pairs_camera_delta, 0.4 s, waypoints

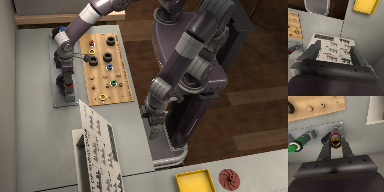R -347 -91 1382, -14 55 82, 23 83 -52, 35. L 21 102 1100, -15 55 82, 22 83 -52, 94. Base. Camera 1315, 15 -55 -82

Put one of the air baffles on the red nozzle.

R: position x=-1 y=+6 z=+9 grip=-5 | L: position x=+0 y=+0 z=+0 | base forward=+0 left=+0 turn_left=+0.0
